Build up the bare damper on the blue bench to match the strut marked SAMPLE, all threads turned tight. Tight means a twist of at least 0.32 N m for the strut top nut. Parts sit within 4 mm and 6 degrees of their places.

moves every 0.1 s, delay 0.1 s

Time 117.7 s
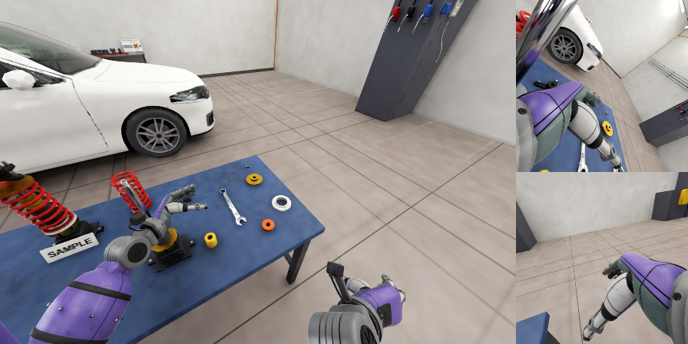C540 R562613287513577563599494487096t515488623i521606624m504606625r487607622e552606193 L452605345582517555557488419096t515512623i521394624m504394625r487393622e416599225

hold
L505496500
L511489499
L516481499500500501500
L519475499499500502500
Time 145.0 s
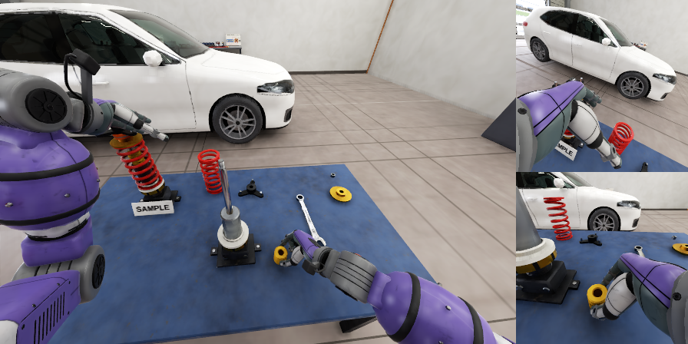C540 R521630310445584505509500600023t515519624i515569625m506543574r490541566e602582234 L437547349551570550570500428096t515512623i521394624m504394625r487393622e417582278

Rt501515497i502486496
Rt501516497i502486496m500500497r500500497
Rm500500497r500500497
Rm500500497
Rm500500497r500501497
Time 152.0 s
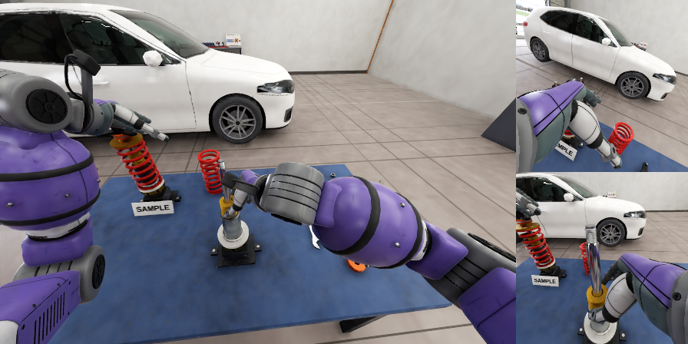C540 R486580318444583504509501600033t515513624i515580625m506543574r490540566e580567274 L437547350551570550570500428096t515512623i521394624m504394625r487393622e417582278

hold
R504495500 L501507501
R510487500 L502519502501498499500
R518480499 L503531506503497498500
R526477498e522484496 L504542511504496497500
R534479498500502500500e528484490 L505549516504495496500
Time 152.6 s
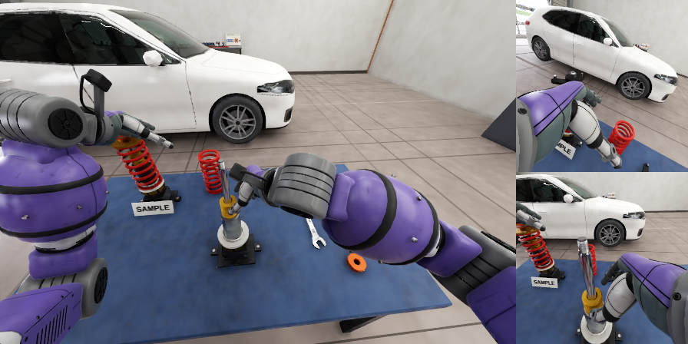C540 R491574317444583504509501600033t515513624i515580625m506543574r490540566e586563273 L438557352551568553572501430096t515512623i521394624m504394625r487393622e421591269

R542485500500505500500e532489483 L506551520504494496500
R548492502500508501500e534494476 L506550523504494496500
R551500503500511501500e535497470 L506550525505495496500
R551504504500512501500e532497467 L506547526505495497500
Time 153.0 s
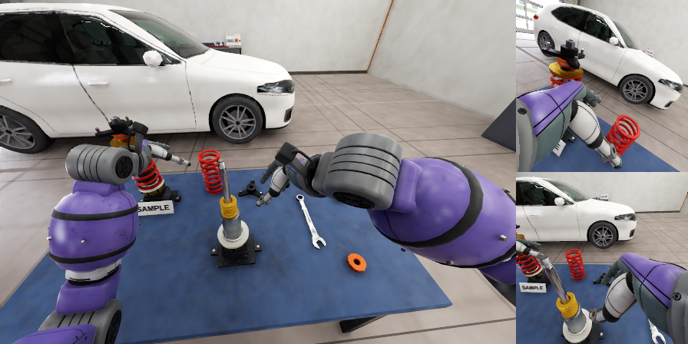C540 R510568318444582510518501598033t515513624i515580625m506543574r490540566e600559263 L440578361550562560577500436096t515512623i521394624m504394625r487393622e430600258

R553505505500513501500e531496464 L506547526504495497500
R553505504501513501500e529494463 L505539522504495497500
R554505502501514501500 L504529517503496498500
R553505499500514501500 L503517510502498499500
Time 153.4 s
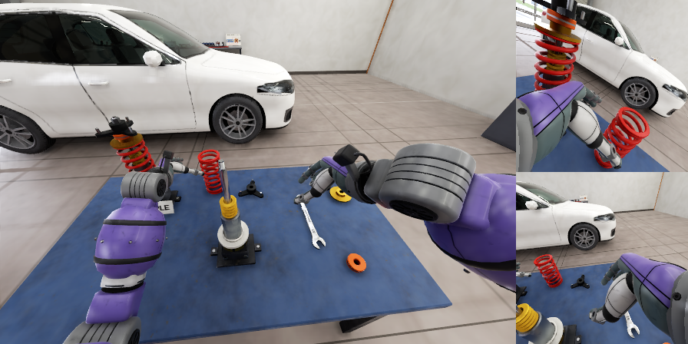C540 R533570320445581521537500593033t515513624i515580625m506543574r490540566e612557247 L443596371549556567581500441096t515512623i521394624m504394625r487393622e438603256

R552504497501514501500 L501506505
R551505494501514501500
R552505490501514501500
R550505486501513501500e517472453
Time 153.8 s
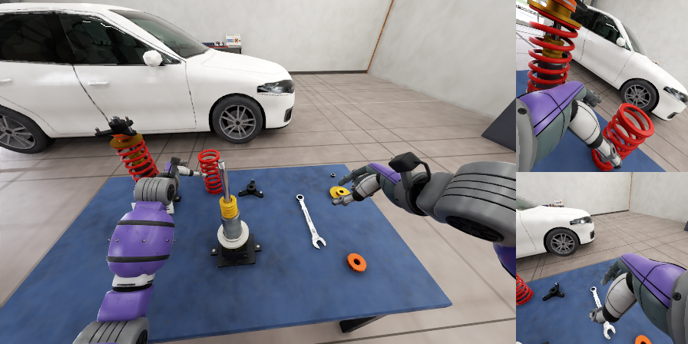C540 R555572318450580533555500583033t515513624i515580625m506543574r490540566e621551228 L443599373549555568581500442096t515512623i521394624m504394625r487393622e439603256

R550505483501513501500e513466453
R548504481501514501500e509462455
R548505478501514501500
R547505475501513500500
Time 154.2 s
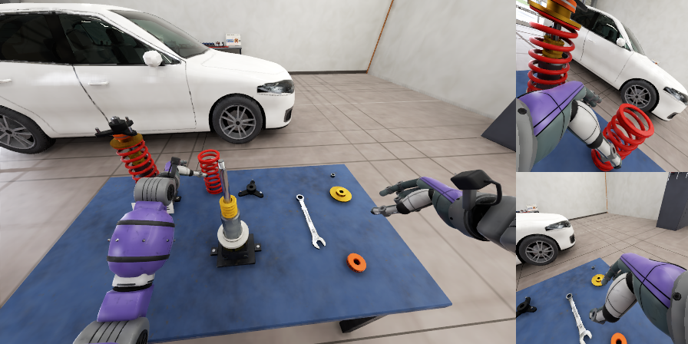C540 R577574311456578545571500570033t515513624i515580625m506543574r490540566e625534208 L443599373549555568581500442096t515512623i521394624m504394625r487393622e439603256

R546505474500513500500
R544504474500513501500
R544504475501513501500
R538504478501511500500
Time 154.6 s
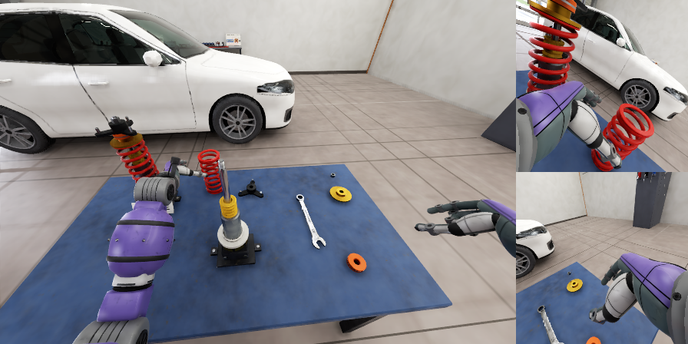C540 R597576300465577553583500555033t515513624i515580625m506543574r490540566e621515193 L443599373549555568581500442096t515512623i521394624m504394625r487393622e439603256

R528503484500508500500
R516502491500505500500
R506501496
hold
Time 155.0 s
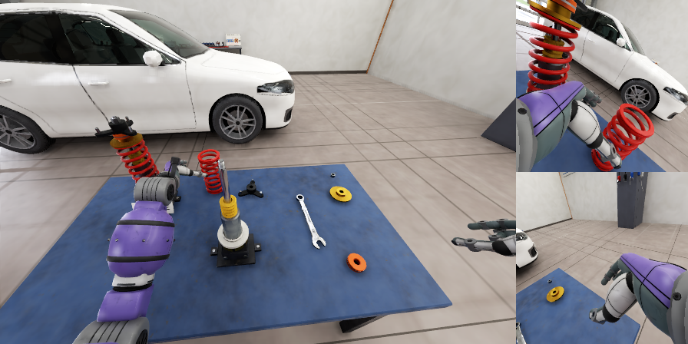C540 R607577294470577557589500546033t515513624i515580625m506543574r490540566e619511189 L443599373549555568581500442096t515512623i521394624m504394625r487393622e439603256

R500500500
hold
L503501504e499498503
L508503511e496496508
L511504516e498495513
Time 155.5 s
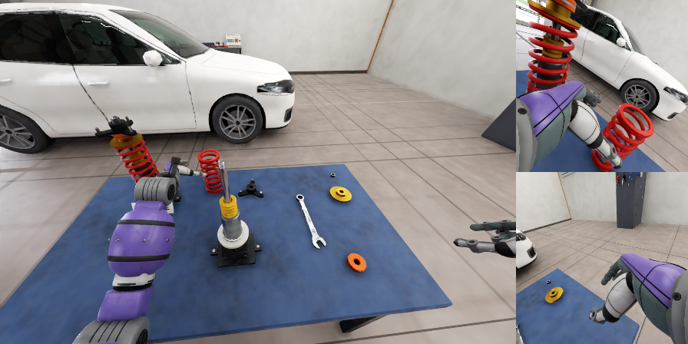C540 R608577294470577557589500546033t515513624i515580625m506543574r490540566e619511189 L444599374549555568582500442096t515512623i521394624m504394625r487393622e438602258

L513505518e506495515
L514506519e511495515
L514506519e509495515
L514507519e503493516
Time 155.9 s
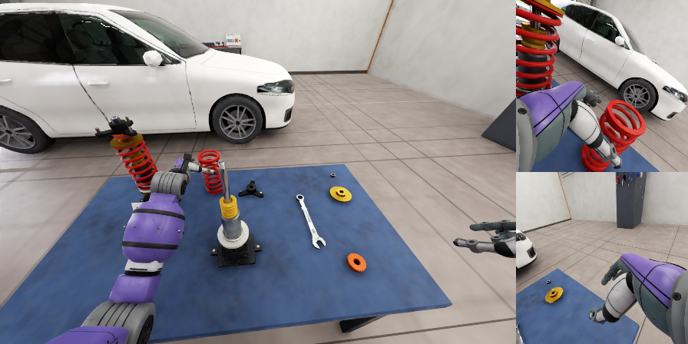C540 R608577294471577557589500546033t515513624i515580625m506543574r490540566e619511189 L450602382549555568581500442096t515512623i521394624m504394625r487393622e442600264

L513508519e501493515
L511507517
L510506514e506494512
L508504510e502495509
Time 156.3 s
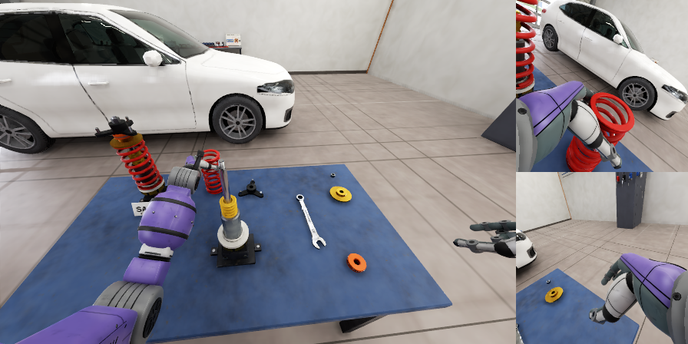C540 R608577294471577557589500546033t515513624i515580625m506543574r490540566e619511189 L455605390548555568582500442096t515512623i521393624m504394625r487393622e443597270

Le500497504
L502502501
Li500503501
Lt500495501i500502501m500506500r500506500
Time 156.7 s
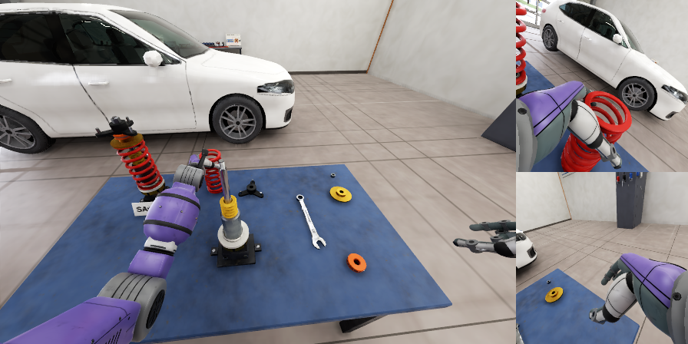C540 R608577294471577557589500546033t515513624i515580625m506543574r490540566e619511189 L456605392548555568582500442096t515512623i521392623m504394625r487393622e443596272

Lt500489501m500511500r500511500
Lt500488501m500512500r500512500
Lt500487500m500512500r500512500
Lt500488500m500512500r500512500
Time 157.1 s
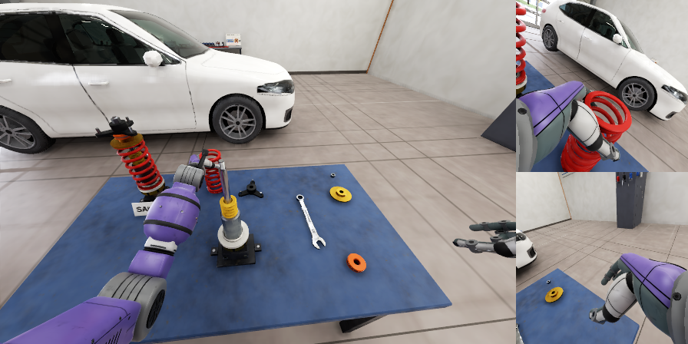C540 R608577294470577557589500546033t515513624i515580625m506543574r490540566e619511189 L456605392548555568582500442087t515501624i521392623m504405625r488405622e443596272

Lt500502500m500512500r500507500
Lt500491501i500507503m500501500r500499500
Lt500473499i499516505m501503500
Lt502454493i499522505m501506499
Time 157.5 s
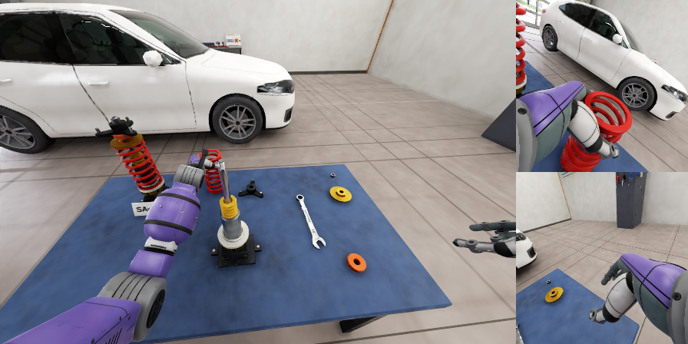C540 R608577294470577557589500546033t515513624i515580625m506543574r490540566e619511189 L456605392548555568582500442080t516499624i521396625m504412626r488408622e443596272

Lt502454491i499523504m501511498r500507500
Lt501458492m501512498r500510500
Lt501460492i500525504
Lt501459492i500521503r499508501
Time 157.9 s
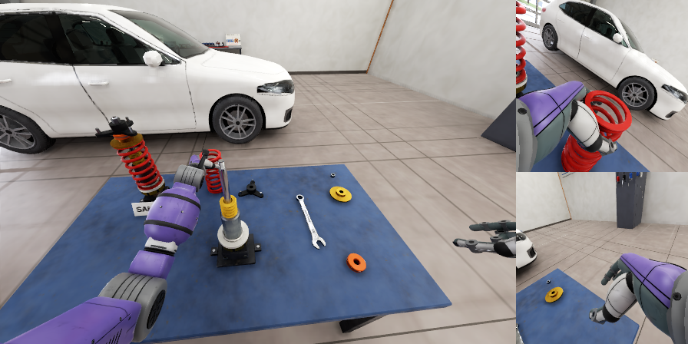C540 R608577294470577557589500546033t515513624i515580625m506543574r490540566e619511189 L456606392548555568582500442069t516492624i521402626m504414625r488407621e443597272

hold
Li500516503
Lr499510500
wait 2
L500490500
L500480500
L501469499501501500500
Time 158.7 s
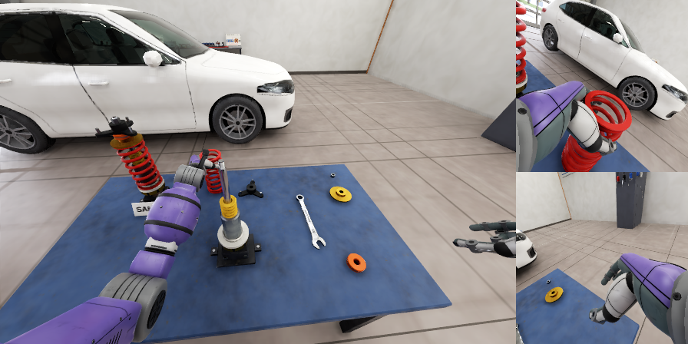C540 R608577294470577557589500546033t515513624i515580625m506543574r490540566e619511189 L457605391548556568582499442071t513492624i521399625m503414625r488406621e443596272

L502463496501503500500
L505456490501508500500t507460493m502509499e484494506
L509451486501512500500e477492506
L511448482500514501500e476489508
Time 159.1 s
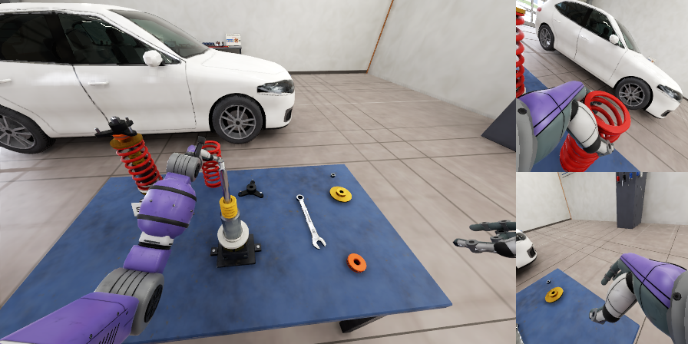C540 R608577294470577557589500546033t515513624i515580625m506543574r490540566e619511189 L458589389554554565577500436071t512492623i521399625m503414625r488406621e438594274

L512448481499515501500e479486510
L512445481500516500500t507459492r499511501e480483513
L513446481500517500500e482481515
L512447481500516500500e485479518
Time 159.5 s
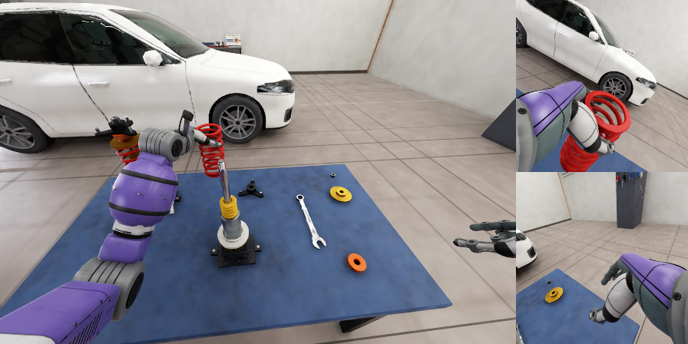C540 R608577294470577557589500546033t515513624i515580625m506543574r490540566e619511189 L464568380566555551561500421071t513492624i521399625m503414625r488406621e430587279

L512446481500516500500e488477520
L512446481500516500500e491475521
L512447481500516500500t507459492i500518503e494472522
L513446481500516500500e496470523
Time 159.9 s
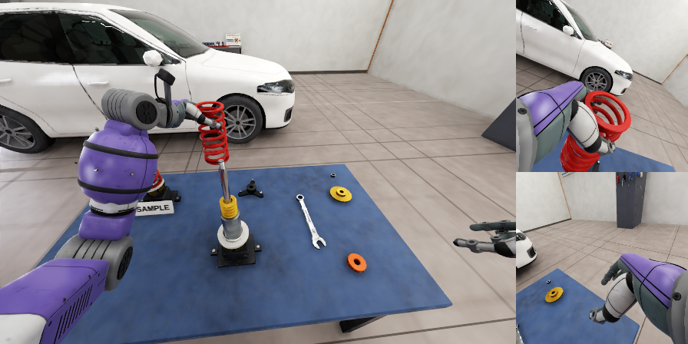C540 R608577294470577557589500546033t515513624i515580625m506543574r490540566e619511189 L470547372576555534541500409071t514492624i521399625m503414625r488406622e426577288

L513447481500516500500
L512448480500516500500
L513448478500517500500
L513451473500517500500
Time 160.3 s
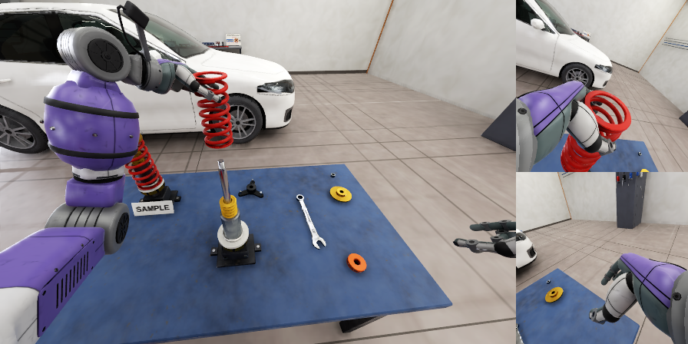C540 R608577294470577557589500546033t515513624i515580625m506543574r490540566e619511189 L476525363582555515518500402069t515492624i520401626m503414625r488406622e427563297

L513457467500518500500
L512464462500518500500e497476508
L511469457500519500500e485477502
L509478453500518500500e481483498
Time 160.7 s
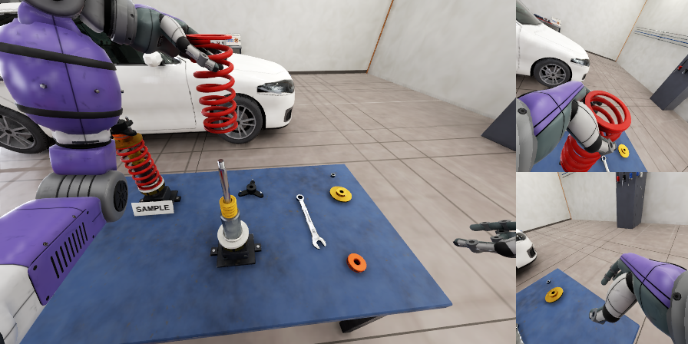C540 R608577294470577557589500546033t515513624i515580625m506543574r490540566e619511189 L482509347583555493492500400069t515492624i520401626m503414625r488406622e425552301

L508484450500518500500i501515503r498510501e479488495
L507492451499517500500e484495494
L506496453499515500500e483498492
L504499462499512500500e486501493
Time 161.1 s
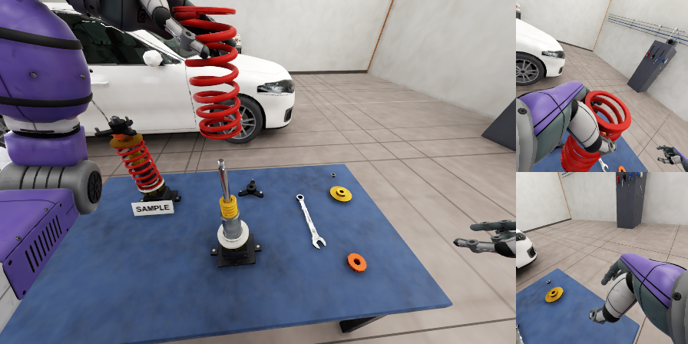C540 R608577294470577557589500546033t515513624i515580625m506543574r490540566e619511189 L486504325579555472466500406070t515492624i520399625m503414626r487406622e418549299

L502500474499508500500
L501499487
L500498497500501500500
hold
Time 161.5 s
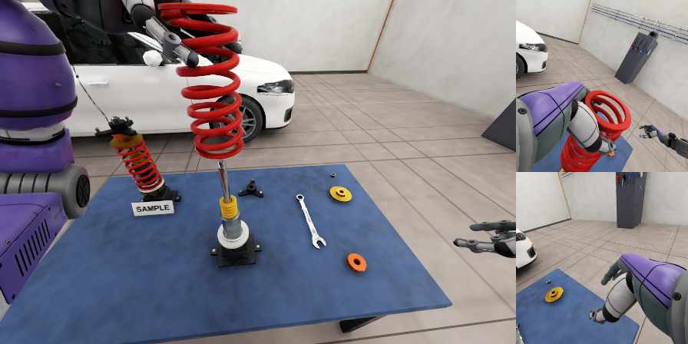C540 R608577294470577557589500546033t515513624i515580625m506543574r490540566e619511189 L487505315576555464458499409070t515492624i520399625m503414626r487406622e416549298

hold
L498505501
L497512501i501515503
L497516501
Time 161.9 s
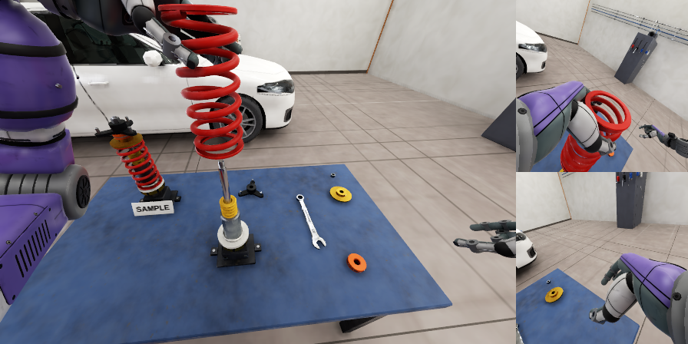C540 R608577294470577557589500546033t515513624i515580625m506543574r490540566e619511189 L486507316576555464457499410070t515492624i520399625m503414626r487406622e415552297

L498517500
L499521500
L499528500
L499534499
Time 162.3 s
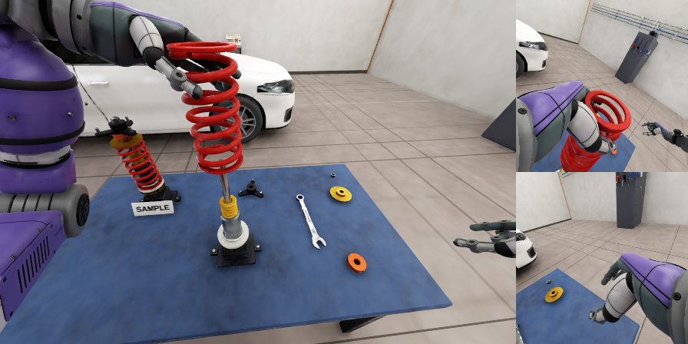C540 R608577294470577557589500546033t515513624i515580625m506543574r490540566e619511189 L486516316576555464458499409070t515492624i521399625m503414626r487406622e413561292

L499540499
L499543499e499535475
L500542499t504460493i500514503r498510500
L500537500
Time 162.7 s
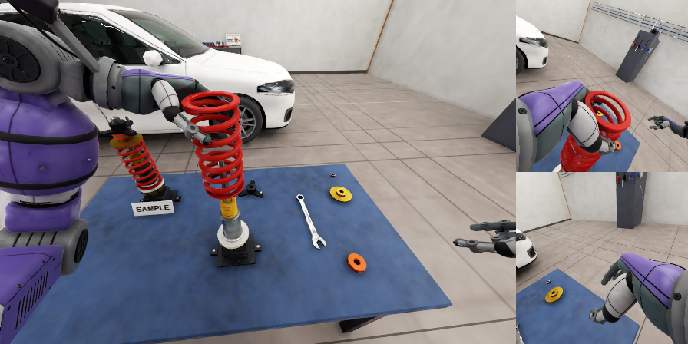C540 R608577294470577557589500546033t515513624i515580625m506543574r490540566e619511189 L486535316576554464458499409070t515492624i521399625m503414626r487406622e412575281

L499532500
L499529499
L500529499
L500529500
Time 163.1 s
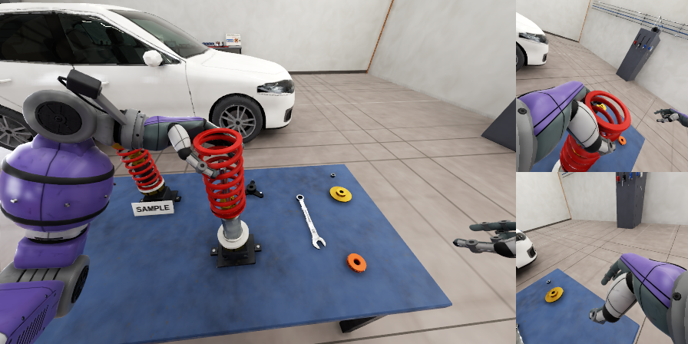C540 R608577294470577557589500546033t515513624i515580625m506543574r490540566e619511189 L486550316576554464458499409070t514492624i520399625m502413626r487406622e412584271

L499529500
L499529499e505516480
L500529499
L500528500
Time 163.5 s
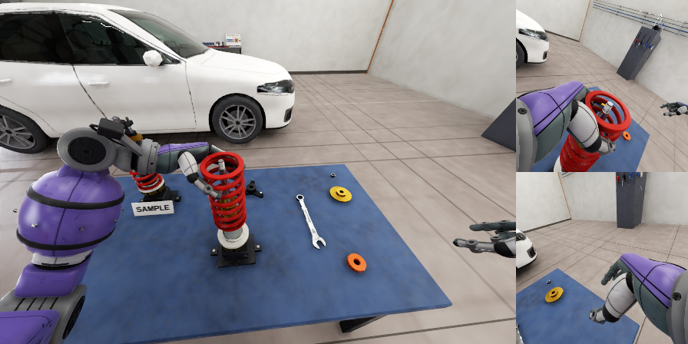C540 R608577294470577557589500546033t515513624i515580625m506543574r490540566e619511189 L486563316576554464458499409070t514492624i520399625m502413626r487406622e414591262

L499526500
L499520499
L499515499
L500511500
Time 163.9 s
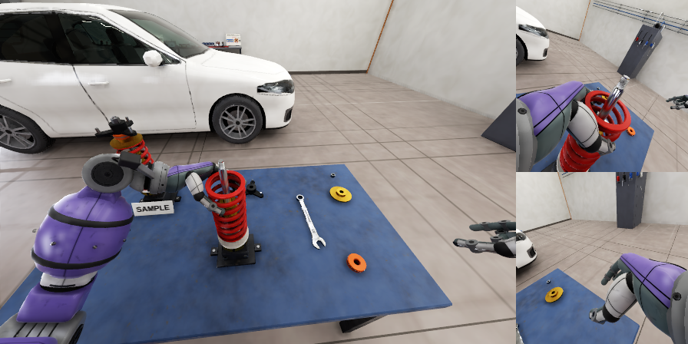C540 R608577294470577557589500546033t515513624i515580625m506543574r490540566e619511189 L486574316576554464458499409070t514491624i520399625m502413626r487406622e415594255

L500509500
L499505500
hold
hold
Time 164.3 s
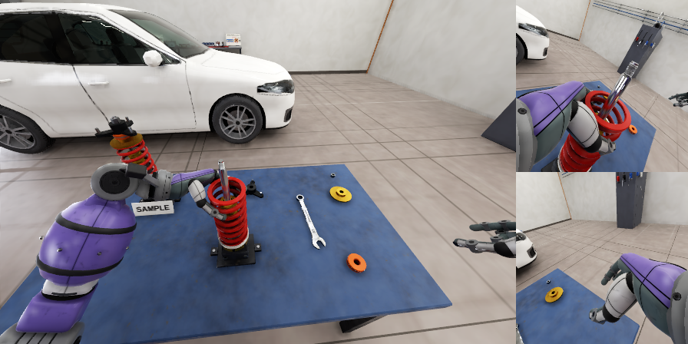C540 R608577294470577557589500546033t515513624i515580625m506543574r490540566e619511189 L485578316576555464458499409070t515491624i520398625m503414626r487406622e415595254

hold
L501501499t502479499i500507502m502505500r499505501
Lt499500500i500501500m500501500r500500501
Lt500501500i500499500m500499500r500499500
Lt500501500i500499500m500498500r500499500
Lt500501500i500499500m500498500r500498500
Li500501500m500497500r500497500
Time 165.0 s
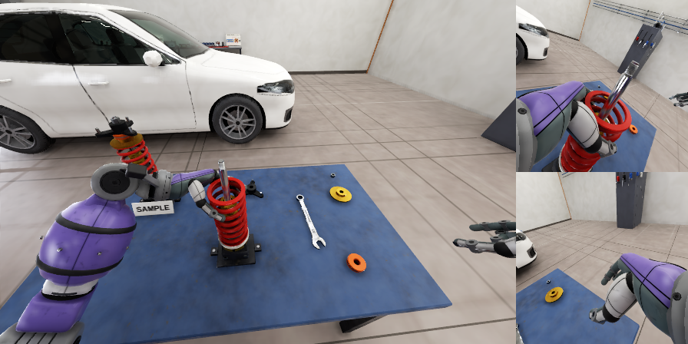C540 R608577294470577557589500546033t515513624i515580625m506543574r490540566e619511189 L486578316576555464458499409079t515496624i520393624m502411626r487404622e415595254

Lt500510500m501489499r500492500
Lt500517499i501502501m501485500r501491500
Lt501519497m501485500
Lt501510498m501492500
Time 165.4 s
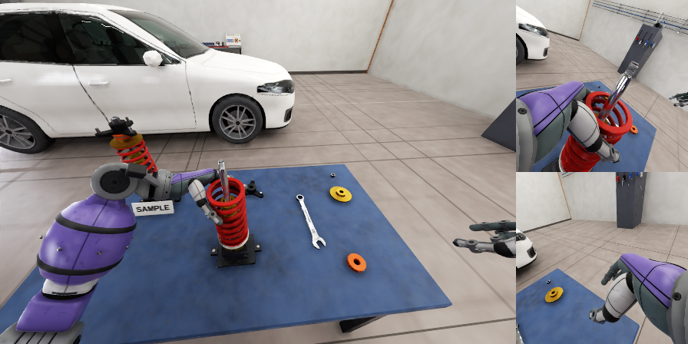C540 R608577294470577557589500546033t515513624i515580625m506543574r490540566e619511189 L486578316576555464458499409096t515512623i521394624m503397626r487394622e415595254

Lt500501500
Lt500497501
hold
Li501502501
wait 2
R498505509t500496500i500504500 L490497503
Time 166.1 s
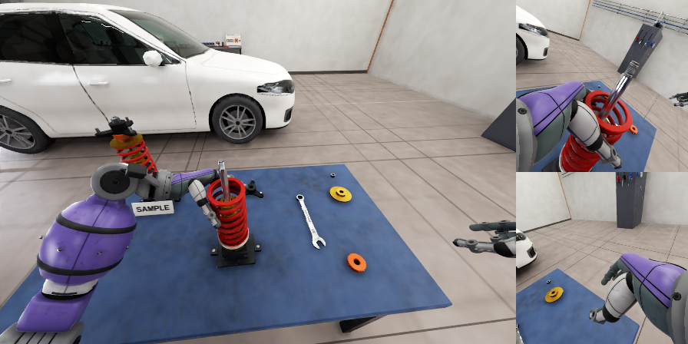C540 R608577294470577557589500546033t515513624i515580625m506543574r490540566e619511189 L486578316576555464458499409096t515512623i522393624m504394626r488393622e415595254

R497512521500499500500 L480492508i500503501
R495518532500498500500 L473489512
R494522539500498500500 L471489514i499500500
R493524542500498500500 L470490514500498500500e491491507
